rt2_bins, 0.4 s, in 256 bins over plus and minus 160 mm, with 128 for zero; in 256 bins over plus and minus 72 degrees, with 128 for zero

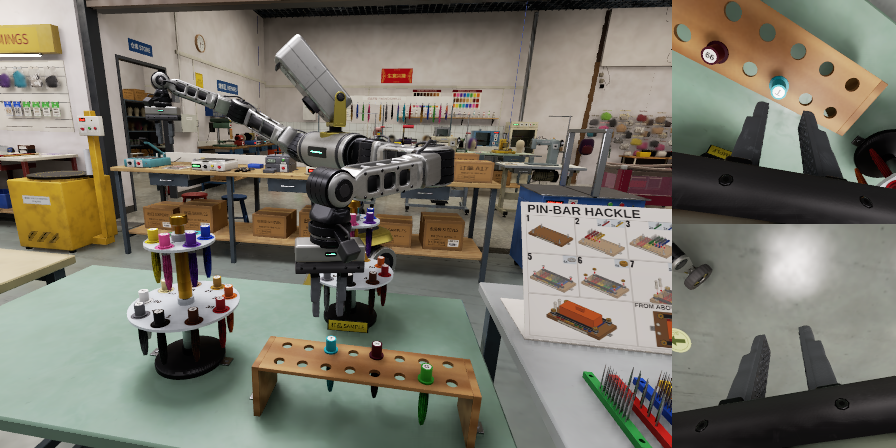R 489 -469 419, 0 0 -100, 89 -45 0, 29. L 413 560 179, 0 -1 -100, 90 -44 1, 29. Base. Camera 712 1029 477, -53 -80 -26, -84 55 2

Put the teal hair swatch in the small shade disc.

0 128 128 128 128 128 128 189 125 133 87 129 128 123 187 128 128 128
